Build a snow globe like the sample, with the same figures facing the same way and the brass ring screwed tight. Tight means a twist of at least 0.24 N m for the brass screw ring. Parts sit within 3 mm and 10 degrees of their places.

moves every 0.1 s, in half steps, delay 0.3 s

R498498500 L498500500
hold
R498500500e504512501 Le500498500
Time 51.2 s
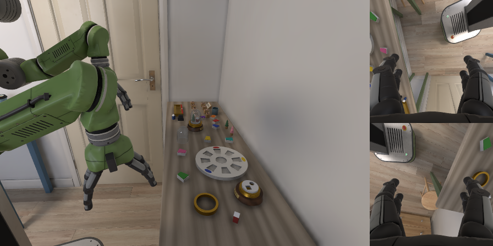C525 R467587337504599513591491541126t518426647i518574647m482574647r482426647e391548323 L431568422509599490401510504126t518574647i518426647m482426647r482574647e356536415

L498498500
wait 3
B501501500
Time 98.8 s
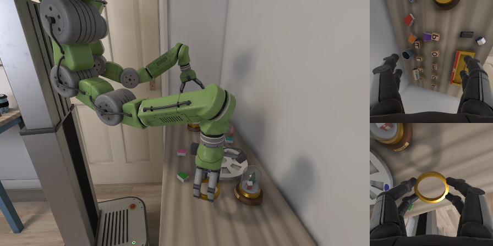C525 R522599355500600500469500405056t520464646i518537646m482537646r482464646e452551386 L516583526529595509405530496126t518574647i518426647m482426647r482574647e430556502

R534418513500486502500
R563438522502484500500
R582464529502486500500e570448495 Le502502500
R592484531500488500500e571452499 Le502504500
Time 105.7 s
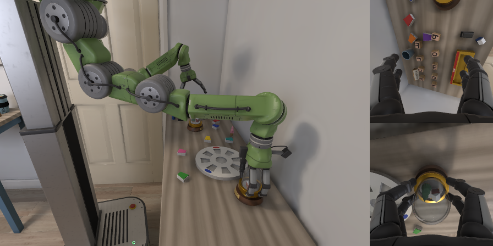C525 R558609366500600500498500400056t519464646i518537646m482537646r482464646e482542384 L516583526529595509405530496126t518574647i518426647m482426647r482574647e430557502

R498516502502594502500i503452480m503452480r503547481
R496514501502606500500i503452480m503452480r503547481
R496514501500610500500i503452480m503452480r503547481
R496514501500610502500i503452480m503452480r503547481
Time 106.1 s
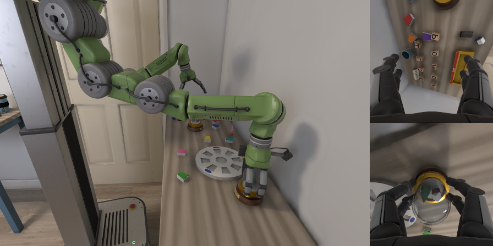C525 R558609366501600500472500404056t518464646i518537646m482537646r482464646e483543384 L515583526530595509405530496126t518574647i518426647m482426647r482574647e430557502

R496514501502610502500i503452480m503452480r503547481
R496514501502610500500i503452480m503452480r503547481
R496514501502610500500i503452480m503452480r503547481
R496514501500610500500i503452480m503452480r503547481
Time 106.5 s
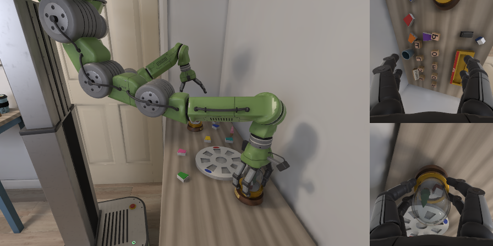C525 R558609366500600499408500461056t518464646i518537646m482537646r482464646e483546384 L515583526530595509405530496126t518574647i518426647m482426647r482574647e430557502

R496514501500610502500i503452480m503452480r503547481
R496514501502610502500i503452480m503452480r503547481
R496514501502610500500i503452480m503452480r503547481
R496514501500610500500i503452480m503452480r503547481
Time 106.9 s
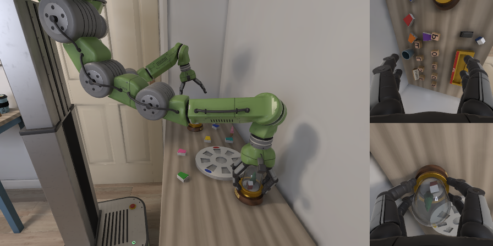C525 R558609366501600500404501530056t518464646i518537646m482537646r482464646e483548384 L515583526530595509405530496126t518574647i518426647m482426647r482574647e430557502

R496514501500610500500i503452480m503452480r503547481
R498514502500610500500i503452481m503452480r503547481
R498514502502610502500i503452481m503452480r503547481e500510502 Le496492499
R498514502502608502500i503452481m503452480r503547481
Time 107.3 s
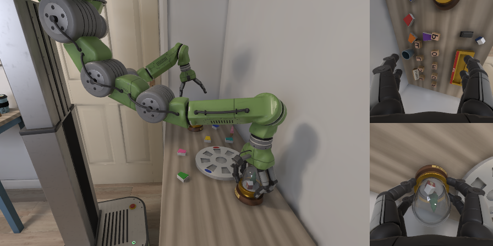C525 R558610366501600500464500593057t518464646i518537646m482537646r482464646e483551384 L515583526530595509405530495126t518574647i518426647m482426647r482574647e430557502

R498514502500608500500i503452481m503452480r503547481
R498514502500610500500i503452480m503452480r503547481
R498514502502610500500i503453481m503452480r503547481
R498514500502610500500i503453481m503452480r503547481
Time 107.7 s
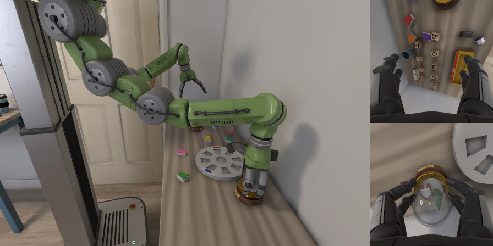C525 R558610366500600500541500591057t518464646i518536646m482537646r482464646e483552384 L515583526530595509405530496126t518574647i518426647m482426647r482574647e430556502

R498514500500610502500i503453481m503452480r503547481
R498514500500610502500i503453481m503452480r503547481
R496514499500610500500i503453481m503452480r503547481
R496514499500610500500i503453481m503452480r503547481
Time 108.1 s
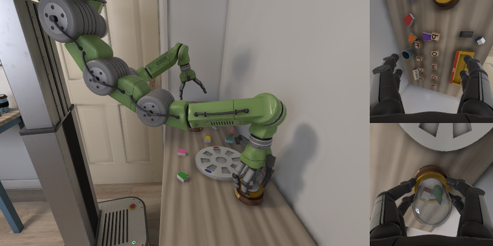C525 R558610366500600500594500533057t518464646i518536646m482537646r482464646e483553384 L515583526530595509405530496126t518574647i518426647m482426647r482574647e430556502

R496514499502602500500i503453481m503452480r503547481
R496514499500566500500i503453481m503452480r503547481
Ri503453481m503452480r503547481
Ri503453481m503452480r503547481
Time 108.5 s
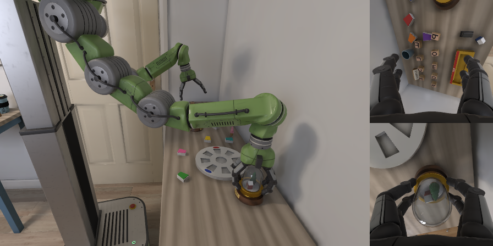C525 R558610366500600500590500456056t518464646i518536646m482537646r482464646e483554384 L515583526530595509405530495126t518574647i518426647m482426647r482574647e430556502

Ri503453481m503452480r503547481
Rt499526493i503463488m503462487r503537488
R496506499t500509499i501486498m501486498r501514498
R496498499t500499500i500500501m500500501r500500501
R496496499i500501500m500501500r500499500
Rt500498500i500501500m500501500r500499500
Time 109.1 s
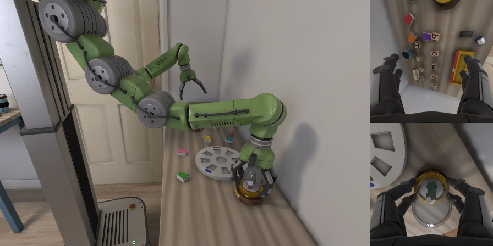C525 R558610366500600500580500440057t518464646i518536646m482537646r482464646e483554384 L515583526530595509405530495126t518574647i518426647m482426647r482574647e429556502

Rt500498500i500502500m500502500r500499500
R496498501500494500500t500495500i500505500m500505500r500495500
R498498502500456500500t500489500i500512500m500512500r500488500
R498498502500414500500i500512500m500509500r500489500
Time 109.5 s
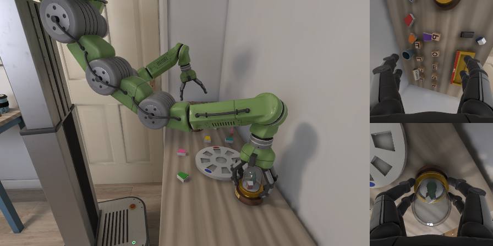C525 R558610366500600500580500440062t519461646i518539647m482540646r482461646e483555384 L516584526529595509405530496126t518574647i518426647m482426647r482574647e429556502

R498498500500392500500t500494500i500507500r500493500
R498498500500388500500
R498498500500388500500i500499500
R496498501500390500500
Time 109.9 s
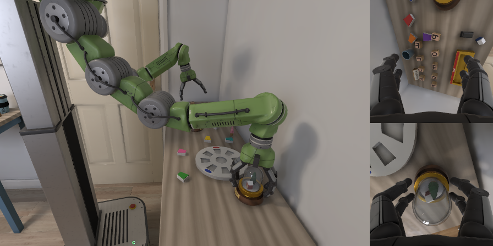C525 R558610366500600500597500477083t519451646i518550647m482549647r482451647e483554384 L516583526529595509405530496126t518574647i518426647m482426647r482574647e429556502

R498498502500390500500
R496500501500388500500
R498498502500390500500
R498498502500390500500
